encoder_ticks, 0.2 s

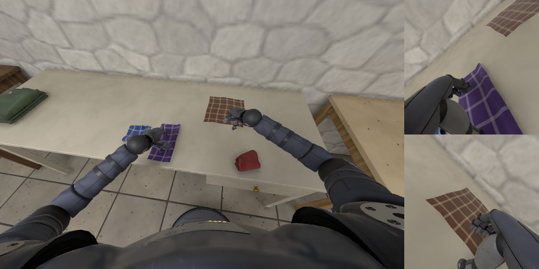R joints 34 42 -49 100 20 -60 48, 594 -215 875, 14 1 -99, 99 5 14, 59, tips 15 9 124, 21 84 126, 4 84 125, -13 84 122, -28 87 109. L joints 19 39 -43 109 15 -59 40, 521 169 839, 12 -3 -99, -97 20 -12, 92, tips 15 7 125, 21 -100 125, 4 -101 125, -13 -101 122, -28 -98 105. Torso joints 753. Base. Head -5 55. Camera 122 -6 1454, 57 -5 -82, -9 -100 0
2433,2523,1489,3187,2277,1370,2589,59,15,9,124,21,84,126,4,84,125,-13,84,122,-28,87,109,2266,2489,1561,3290,2218,1377,2498,92,15,7,125,21,-100,125,4,-101,125,-13,-101,122,-28,-98,105,753,0,0,2048,1991,2673

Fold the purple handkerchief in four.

2434,2523,1489,3188,2277,1369,2589,60,15,9,124,21,84,126,4,84,125,-13,85,122,-28,87,109,2213,2530,1567,3349,2171,1411,2539,88,15,3,125,21,-98,125,4,-100,125,-13,-98,122,-27,-98,106,753,0,0,2048,1991,2673
